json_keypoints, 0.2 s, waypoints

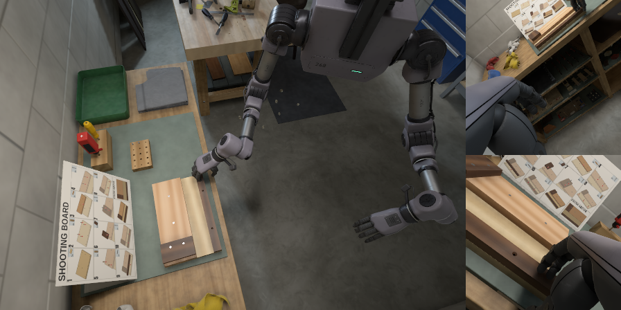R 407 -414 61, 4 -4 -100, 52 -85 5, 46, tips 15 16 124, 23 78 126, 5 77 125, -14 77 121, -34 77 109. L 490 248 161, 0 0 -100, -47 88 0, 88, tips 15 5 124, 25 -98 126, 5 -98 125, -15 -99 122, -38 -94 107. Base. Camera 856 -208 1109, -49 -10 -87, -24 97 2
{"right": {"points": [402.2, -409.7, 180.6, 389.8, -386.0, 59.0, 424.2, -442.3, 62.5], "thumb": [14.9, 16.4, 124.5], "index": [23.2, 77.6, 125.9], "middle": [5.0, 77.5, 125.2], "ring": [-13.5, 77.4, 121.4], "little": [-34.4, 77.1, 109.0]}, "left": {"points": [489.6, 248.3, 281.1, 464.3, 295.6, 161.0, 514.8, 200.1, 161.3], "thumb": [14.8, 4.9, 124.2], "index": [25.2, -98.1, 125.6], "middle": [5.0, -98.3, 125.3], "ring": [-15.4, -98.9, 121.7], "little": [-37.9, -93.6, 107.3]}, "base": [0.0, 0.0, 0.000]}

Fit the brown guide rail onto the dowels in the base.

{"right": {"points": [405.9, -412.5, 178.7, 389.3, -384.4, 58.8, 423.0, -439.9, 58.6], "thumb": [14.9, 15.7, 124.1], "index": [23.3, 75.5, 127.1], "middle": [5.0, 77.4, 127.0], "ring": [-13.3, 77.9, 121.4], "little": [-33.9, 77.3, 109.0]}, "left": {"points": [488.1, 249.8, 281.4, 462.7, 297.3, 161.3, 513.3, 201.7, 161.5], "thumb": [15.4, 4.3, 124.6], "index": [24.8, -97.6, 125.6], "middle": [5.0, -98.4, 125.7], "ring": [-15.0, -98.5, 121.7], "little": [-38.6, -96.2, 105.9]}, "base": [0.0, -0.1, 0.000]}
